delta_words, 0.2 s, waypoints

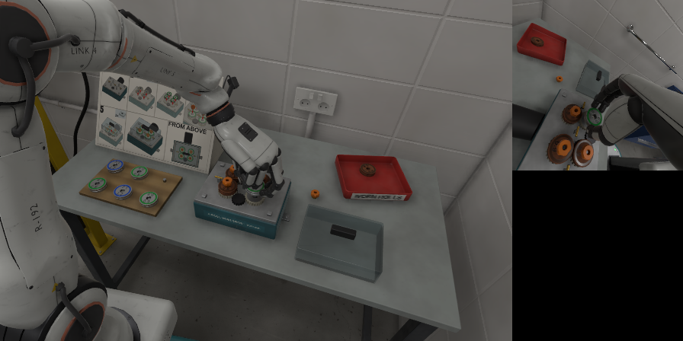R 22 566 555, 1 100 -1, 88 -1 -48, 42, tips 21 33 176, 34 96 178, 9 96 178, -14 60 79, -31 60 72. Base. Camera 699, 3 68 73, 100 -4 0

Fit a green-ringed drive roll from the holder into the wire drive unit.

R right 1 down 5 close 15t502520495i498488497m500492497r500500500l501500501 B500500500
